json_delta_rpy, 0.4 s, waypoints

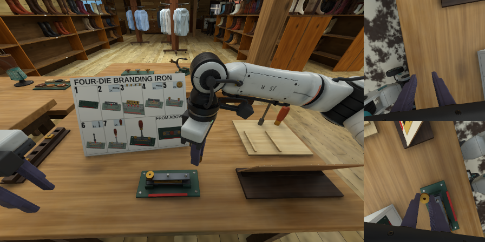R 389 -97 101, 0 0 -100, -81 59 0, 21. L 340 310 98, 0 0 -100, 99 -13 0, 38. Base. Head -9 39. Camera 155 -13 443, 77 -12 -63, -15 -99 0

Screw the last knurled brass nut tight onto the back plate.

{"right": {"position": {"x": -18.4, "y": 53.1, "z": -21.9}, "rotation": {"roll": 0.7, "pitch": 0.2, "yaw": 13.9}, "grip": 0.08}, "left": {"position": {"x": 0.0, "y": -0.1, "z": -0.4}, "rotation": {"roll": -0.1, "pitch": 0.0, "yaw": 0.0}}, "base": {"forward": 0.1, "left": -0.1, "turn_left": 0.0}}
